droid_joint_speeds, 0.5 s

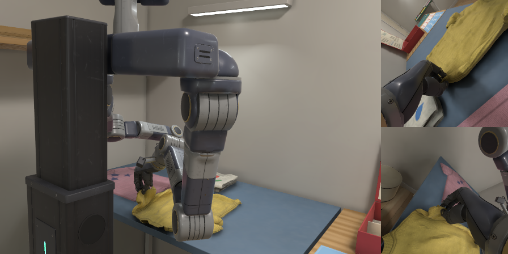R joints -57 18 3 93 19 -72 -34, 297 211 68, 10 12 -99, 6 99 12, 0, tips 15 47 121, 21 59 126, 3 56 125, -13 50 122, -27 52 110. L joints 35 63 -76 41 103 -81 -104, 556 205 25, 6 -7 -100, 20 98 -6, 0, tips 17 -49 121, 22 -61 127, 3 -53 124, -13 -50 121, -28 -52 109. Torso joints 582. Base. Camera -479 -601 484, 78 61 -16, 62 -78 4

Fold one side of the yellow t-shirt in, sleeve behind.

[0.24, -0.21, 0.12, 0.22, 0.48, -0.13, -0.49, 1.00, 0.000, 0.000, 0.000, 0.000, 0.000, 0.000, 0.000, 0.000, 0.000, 0.000, 0.000, 0.000, 0.000, 0.000, 0.000, 0.07, 0.03, -0.09, 0.33, -0.18, 0.17, 0.39, 1.00, 0.000, 0.000, 0.000, 0.000, 0.000, 0.000, 0.000, 0.000, 0.000, 0.000, 0.002, 0.000, 0.000, 0.000, 0.000, 0.000, 0.000, 0.000, 0.000]
